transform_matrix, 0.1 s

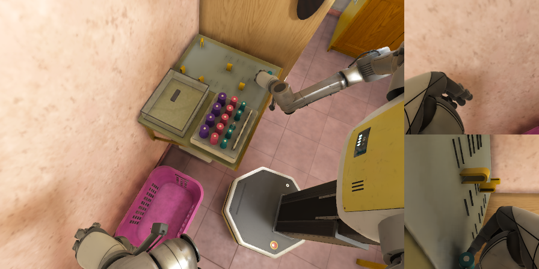R 336 -515 29, -17 -74 -65, 97 -23 0, 8, tips 16 32 134, 17 67 135, 7 47 76, -11 44 68. L 579 344 380, 0 0 -100, -100 0 0, 104, tips 9 10 133, 25 -112 135, 6 -113 135, -11 -113 131. Base. Camera 426 245 950, 10 -36 -93, -93 -35 3
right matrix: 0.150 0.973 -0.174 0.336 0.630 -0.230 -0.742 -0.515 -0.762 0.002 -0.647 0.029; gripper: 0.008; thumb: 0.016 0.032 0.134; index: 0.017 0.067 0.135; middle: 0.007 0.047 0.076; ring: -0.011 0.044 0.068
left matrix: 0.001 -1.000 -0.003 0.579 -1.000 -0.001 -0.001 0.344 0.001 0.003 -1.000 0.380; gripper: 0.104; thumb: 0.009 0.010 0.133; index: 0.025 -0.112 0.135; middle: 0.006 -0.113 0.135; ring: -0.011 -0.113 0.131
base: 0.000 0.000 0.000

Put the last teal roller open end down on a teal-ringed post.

right matrix: 0.198 0.966 -0.164 0.337 0.674 -0.256 -0.693 -0.510 -0.712 0.027 -0.702 0.048; gripper: 0.000; thumb: 0.017 0.044 0.130; index: 0.019 0.055 0.132; middle: 0.007 0.047 0.074; ring: -0.011 0.044 0.065
left matrix: 0.001 -1.000 -0.001 0.579 -1.000 -0.001 -0.001 0.344 0.001 0.001 -1.000 0.380
